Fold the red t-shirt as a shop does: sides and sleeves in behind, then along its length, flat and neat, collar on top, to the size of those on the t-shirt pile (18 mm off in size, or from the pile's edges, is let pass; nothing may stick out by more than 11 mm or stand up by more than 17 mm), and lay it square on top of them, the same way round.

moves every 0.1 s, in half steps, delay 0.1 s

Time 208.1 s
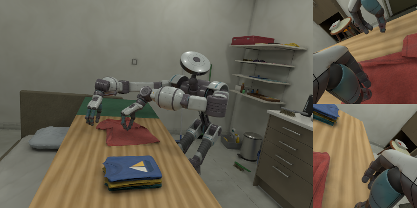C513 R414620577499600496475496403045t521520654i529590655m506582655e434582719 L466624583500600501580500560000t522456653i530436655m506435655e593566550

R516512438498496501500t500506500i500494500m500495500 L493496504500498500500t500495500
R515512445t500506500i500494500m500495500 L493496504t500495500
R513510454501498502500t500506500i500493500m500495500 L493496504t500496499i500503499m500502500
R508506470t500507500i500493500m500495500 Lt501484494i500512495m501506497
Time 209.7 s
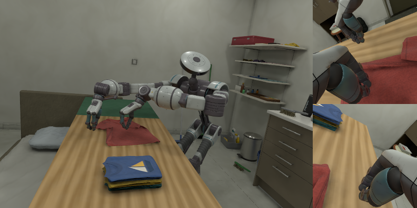C513 R418623562499600495478495403000t521549653i529565655m506564655e437584703 L464623584500600501580500561000t520449652i530436654m506438653e591566551

Rt502520492i499486494m500494497 Li500501500 B493494500
Rt502511496i500491497m500499499 B484486500
Rt501503498i502496498m500501500 B475479500
R499494507t501499500i501499500m500503501 B467472499
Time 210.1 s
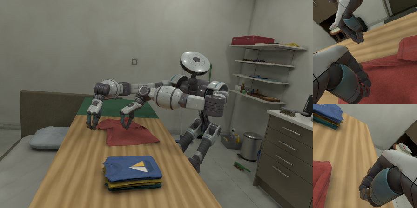C513 R418624567499600495478495402000t521551652i529564655m506561653e437584707 L464623588500600501580499561000t521450652i530436655m506437654e591566554

Ri501500500m500502501 B462468499
B460466499
R500500500i500499499 B460466500
Rt501505498i499496498m500499499 B461467500
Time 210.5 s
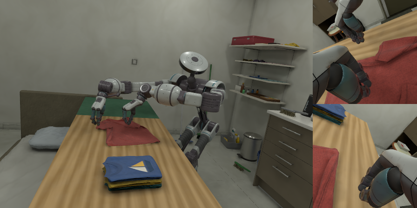C513 R418623589499600495478495403000t521549653i531565655m506563654e438584727 L464623610500600501580500560000t521450652i530436655m506437654e591566574

Rt502518493i499488495m501494497 B465471500
Rt502514495i499490496m501496498 B472476499
Rt501505498i500496499m500499500 Li499502499 B480483499
Rt500498500i500501500m500502501 L499504494500500500500t501498500i499503499 B489491500
